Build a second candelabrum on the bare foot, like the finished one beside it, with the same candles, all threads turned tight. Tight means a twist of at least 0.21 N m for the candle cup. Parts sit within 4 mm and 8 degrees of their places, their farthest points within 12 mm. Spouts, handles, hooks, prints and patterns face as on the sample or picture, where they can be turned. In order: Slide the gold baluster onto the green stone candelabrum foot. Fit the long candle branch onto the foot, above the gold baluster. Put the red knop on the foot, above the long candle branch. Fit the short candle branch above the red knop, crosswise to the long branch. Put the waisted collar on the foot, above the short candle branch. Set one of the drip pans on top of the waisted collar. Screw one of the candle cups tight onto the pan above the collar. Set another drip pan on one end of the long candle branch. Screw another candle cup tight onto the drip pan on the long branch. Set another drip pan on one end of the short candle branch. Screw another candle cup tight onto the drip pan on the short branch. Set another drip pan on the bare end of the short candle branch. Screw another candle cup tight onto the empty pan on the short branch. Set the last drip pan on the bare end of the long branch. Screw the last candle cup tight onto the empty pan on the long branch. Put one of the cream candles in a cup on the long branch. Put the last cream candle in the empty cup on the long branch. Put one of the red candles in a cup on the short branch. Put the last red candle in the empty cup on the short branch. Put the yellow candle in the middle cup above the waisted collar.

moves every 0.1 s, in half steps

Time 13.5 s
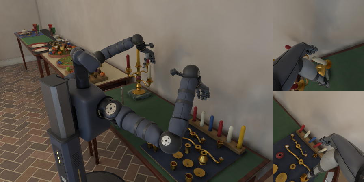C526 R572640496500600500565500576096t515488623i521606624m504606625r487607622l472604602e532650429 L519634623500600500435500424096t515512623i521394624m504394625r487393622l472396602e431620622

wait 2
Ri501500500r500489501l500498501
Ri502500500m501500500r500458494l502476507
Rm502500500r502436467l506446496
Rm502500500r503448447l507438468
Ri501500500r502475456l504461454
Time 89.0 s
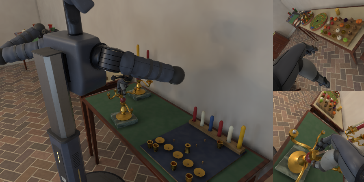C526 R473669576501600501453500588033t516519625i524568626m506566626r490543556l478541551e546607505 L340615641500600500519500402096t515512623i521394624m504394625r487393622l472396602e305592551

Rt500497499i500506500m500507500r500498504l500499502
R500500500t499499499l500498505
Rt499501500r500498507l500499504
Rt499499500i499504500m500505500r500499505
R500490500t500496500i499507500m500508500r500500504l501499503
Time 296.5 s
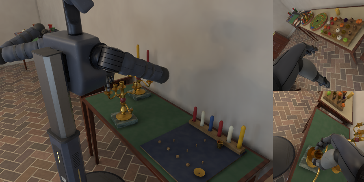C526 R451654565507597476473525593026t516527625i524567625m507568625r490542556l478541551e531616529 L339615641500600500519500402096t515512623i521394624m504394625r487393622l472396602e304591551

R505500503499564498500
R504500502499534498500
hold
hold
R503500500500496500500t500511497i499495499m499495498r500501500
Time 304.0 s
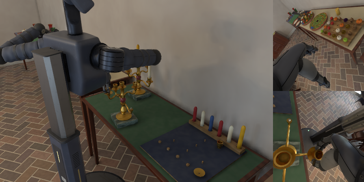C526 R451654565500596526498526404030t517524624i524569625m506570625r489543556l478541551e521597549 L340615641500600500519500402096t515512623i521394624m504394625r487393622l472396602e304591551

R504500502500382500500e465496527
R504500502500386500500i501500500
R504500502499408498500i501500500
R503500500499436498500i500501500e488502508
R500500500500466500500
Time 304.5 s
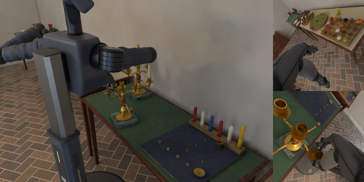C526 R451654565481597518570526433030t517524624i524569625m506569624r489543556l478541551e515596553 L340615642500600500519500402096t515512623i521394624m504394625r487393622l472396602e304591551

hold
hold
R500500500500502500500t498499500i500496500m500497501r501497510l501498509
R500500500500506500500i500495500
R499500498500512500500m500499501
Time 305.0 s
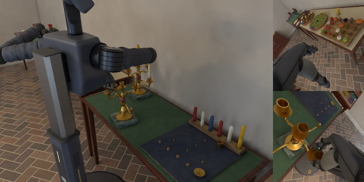C526 R452654565482597518569526432029t516523624i524567626m506568626r490540565l479539559e515596553 L340615641500600500519500402096t515512623i521394624m504394625r487393622l472396602e304591551

R499500498500526500500t499501500i500499500
R497500500500562500500t500507499i499498499m500497499r500500499l500500499
R494500500500598500500t500511498i499496499m500495498r500500497l500500497e518512484
R493500498501616502500t500508499i499496499m500495498e526500481
R494500500501618502500t500508499i499495499m500494498r500500497l501500497
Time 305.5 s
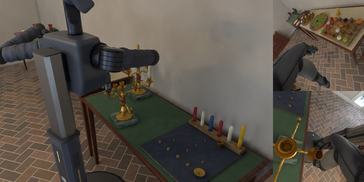C526 R451654565499597526503526404027t515526624i524567625m507569625r491540563l479539557e518598550 L340615641500600500519500402096t515512623i521394624m504394625r487393622l472396602e304591551

R494500502500618500500t500509498r500500497
R494500502500618500500t501510497i499494498m499492497l501501498
R495500504501618502500t501511497i499493498r500500497l500500498
R497500505501618502500l500500498e538514455
R498500507500618500500t500511497r500500497l500500498
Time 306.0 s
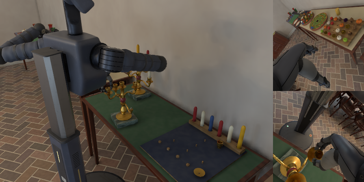C526 R451654565523597512415526453026t516527624i524567625m506569625r491540559l479540554e528604540 L340615641500600500519500402096t515512623i521394624m504394625r487393622l472396602e304591551

R499500508502618499500l500501498
R502500509502620499500
R502500509502620499500r499501499l500501498
R505500509502618499500
R506500508502618499500
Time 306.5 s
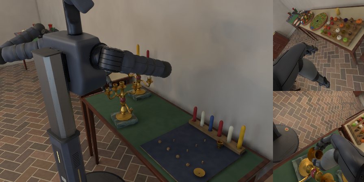C526 R451654565521597485420526554026t516527624i524566625m506568625r490541557l478541551e534609530 L340615641500600500519500402096t515512623i521394624m504394625r487393622l472396602e304591551

R508500506502618499500t499511497m500493498r500501499l500501499
R508500506502616499500
R508500503500598497500
R507500502500574497500r500502499
R507500502500542497500
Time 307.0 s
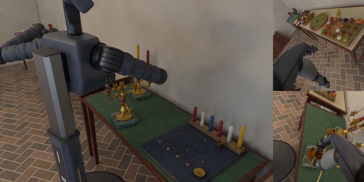C526 R451654566502597475490526596026t516526624i524566625m506568625r490542556l478542551e528619530 L339615641500600500519500402096t515512623i521394624m504394625r487393622l472396602e304591551

hold
hold
R506500500499496498500t499509498i499496499m500496499
R506500500499494498500t500503500i500499500m500498500
R504498499499488498500t500499500i500501500m500501500
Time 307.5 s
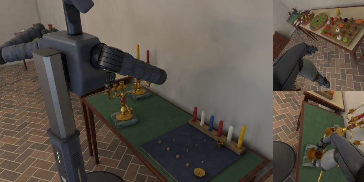C526 R451654566502597475490526596027t516525624i524566625m506568625r490543556l478542551e528619530 L339615641500600500519500402096t515512623i521394624m504394625r487393622l472396602e304591551

R504500499499474498500t500498500i500502500m500502500
R502500499499436498500
R497500497500400500500
R496500495500382500500
R498500494500380500500t499501500
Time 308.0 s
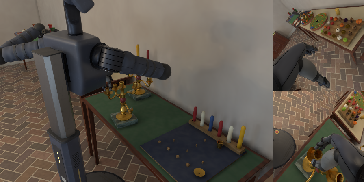C526 R451654566520596483427526563031t516523624i524569625m506570625r490543556l478542551e533612529 L340615641500600500519500402096t515512623i521394624m504394625r487393622l472396602e305591551

R498500494500380500500
R498500494498380501500
R500500494498380501500
R503500495500380500500i500498499
R503500495500380500500i500497499
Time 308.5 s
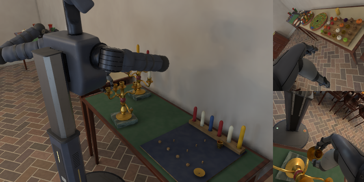C526 R451654566524596510411527463031t515524624i524570625m506570625r490543556l478542551e531603537 L340615641500600500519500402096t515512623i521394624m504394625r487393622l472396602e304591551

R503500495498382501500
R505500496498382501500
R506500498500382500500i499497500
R504500499500382500500
R506500500500382500500
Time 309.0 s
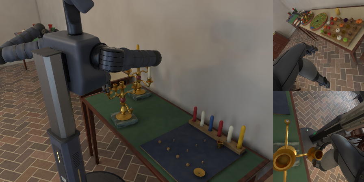C526 R451654565502597526493526404030t515524624i524568625m506570625r490543556l478542551e522599548 L340615641500600500519500402096t515512623i521394624m504394625r487393622l472396602e304591551

R504502502500382500500e468496527
R504500502502388499500e473500521
R501500502500410500500
R501500502500436500500
R501500502500468500500
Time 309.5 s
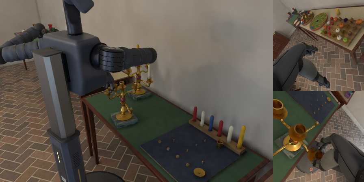C526 R451654565482597519565526429030t515524624i524567625m506570625r490543556l478542551e516596553 L340615641500600500519500402096t515512623i521394624m504394625r487393622l472396602e304591551

R500500500500490500500i500499500
hold
Ri500500499
Ri499500500m500496500r500497511l501497509
R499500498500502500500i500501500m500495500
R500500500500506500500i500502501m500495500
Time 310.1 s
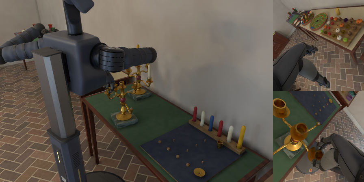C526 R451654565482597519566526429030t515524624i523568625m506568626r490540564l479539557e515596553 L340615641500600500519500402096t515512623i521394624m504394625r487393622l472396602e304591551

R500500500500512500500t500507499i500498500m500498499r500500502
R497500500500526500500t501519495i499492498m499493496r500501498l500501498
R496500498500562500500t502523493i499490497m499490495r500500497
R496500498500598500500t502520494r500500497l501500497e521504485
R496500498501614502500t502520494i499490497m500488496r500500497l501500498e527498479
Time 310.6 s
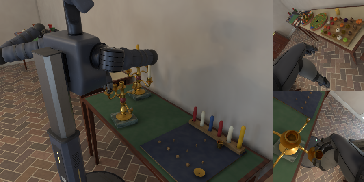C526 R451654565493597524529526408025t516527624i524567625m506568625r490540563l479540557e517598551 L340615642500600500519500402096t515512623i521394624m504394625r487393622l472396602e304591551

R494500500501616502500r500500497l501500498
R494500502501616502500t502521494m500487496r500500497l500500498
R495500504500618500500t501520494m499488496r500500497l500500498e535532457
R497500505500618500500t501521494l500500498
R497500505500616500500t502524492i498488497m499486495r500501497l500501498
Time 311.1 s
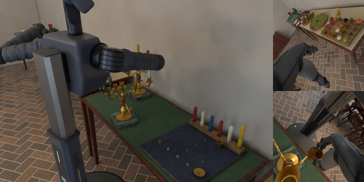C526 R451654565518597518431526432025t516528624i524567625m506568625r491540559l479540554e526604542 L340615641500600500519500402096t515512623i521394624m504394625r487393622l472396602e304591551

R498500507502616499500t502527490i498487496m499484494l500501498
R500500506502618499500t502528490i498486496
R502500506502618499500t502525491i498487496m500485494r499501499l500501499
R504500507502618499500t502528490i498486496m500484494r499501499l500501499
R504500507502618499500t504528490
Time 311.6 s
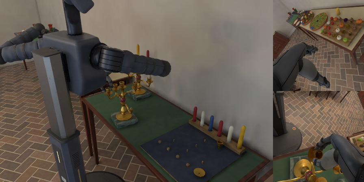C526 R451654565525597492408526529025t513528624i524566625m507569625r490542557l478541551e533609531 L339615641500600500519500402096t515512623i521394624m504394625r487393622l472396602e304591551

R506500508502614499500m499483493r500501499e496536480
R508500506502592499500t509528489i497488496
R508500506500564497500
R507500505500536497500t514528490m498482493r500501499
Rt516528490
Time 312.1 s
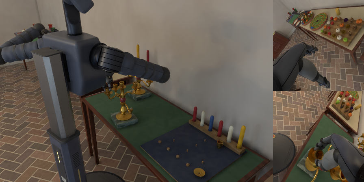C526 R450654565512597478449525582023t506529623i525564624m507569625r490542556l478542551e532616528 L339615641500600500519500402096t515512623i521394624m504394625r487393622l472396602e304591551

hold
Rt518529489
R508498503t514522493i497492497m499486495
Rt505508499i499497500m500495499
Rt499499500i500501500m500501500
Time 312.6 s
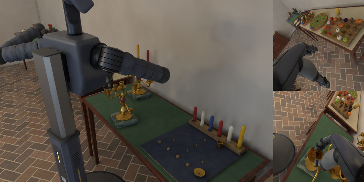C526 R450654565512597478449525583023t507528623i525564625m507569625r490543556l478542551e532616528 L339615641500600500519500402096t515512623i521394624m504394625r487393622l472396602e304591551

Rt500498500i500502500m500502500
R507498502t500497500i500503500m500503500
Rm500503500
Rm500501500
Ri499499499m500498500
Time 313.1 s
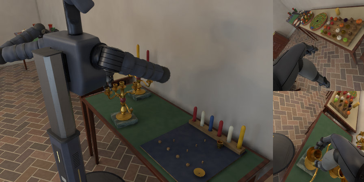C526 R451654566513597478451525583031t506525623i526569625m507572625r490543556l478542551e532615528 L340615642500600500519500402096t515512623i521394624m504394625r487393622l472396602e305591551

hold
hold
hold
R500500497
hold
Ri500498500
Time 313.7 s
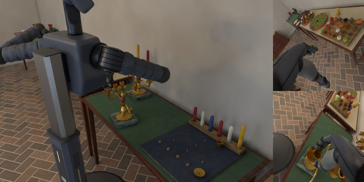C526 R451654566513597478451526583030t506525623i525569625m507570625r490543556l478542551e532616528 L340615641500600500519500402096t515512623i521394624m504394625r487393622l472396602e304591551

hold
R502494499t503492500i499506500m500507499r500499504l500499503
R502486499t506492500i499508500m499508499r500499503
R500468500t506494501i498509500m499507500r500498507l501498506
R500446500t505498501i499504501m500502501r500499504
R503422500i499500501m500499501l500500503
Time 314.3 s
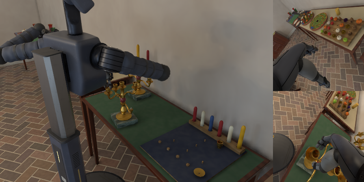C526 R451647566513597478451525583046t513517624i524578625m506578625r490541562l479540556e532612531 L340615641500600500519500402096t515512623i521394624m504394625r487393622l472396602e304591551

R504402499498502501500t502500500r500500502l500500502
R512388498497504503500i500499500r500500502l500500502
R519380497497506503500
R527378495497508505500r500500502
R538380492497510508500e534408484
